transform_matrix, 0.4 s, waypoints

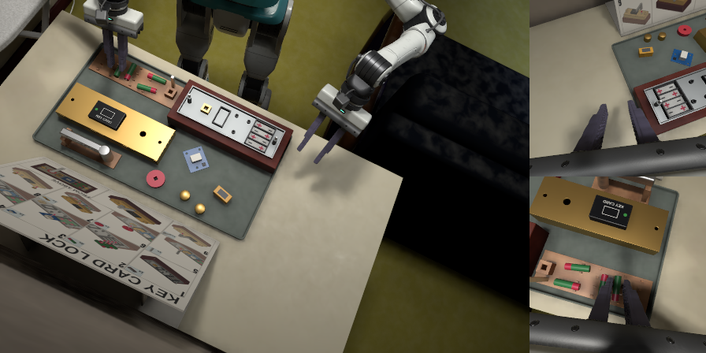R 394 -241 50, 32 -2 -95, -7 -100 0, 20. L 530 306 123, 48 -21 -85, -41 -91 0, 41. Base. Camera 944 121 1044, -33 9 -94, -21 96 16
right matrix: 0.944 -0.068 0.322 0.394 -0.065 -0.998 -0.020 -0.241 0.323 -0.002 -0.947 0.050; gripper: 0.020
left matrix: 0.775 -0.412 0.479 0.530 -0.352 -0.911 -0.214 0.306 0.525 -0.002 -0.851 0.123; gripper: 0.041
base: 0.000 0.000 0.000

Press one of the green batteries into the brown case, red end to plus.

right matrix: 0.945 -0.066 0.321 0.394 -0.064 -0.998 -0.018 -0.241 0.322 -0.003 -0.947 0.040
left matrix: 0.775 -0.412 0.479 0.530 -0.352 -0.911 -0.214 0.306 0.525 -0.003 -0.851 0.123
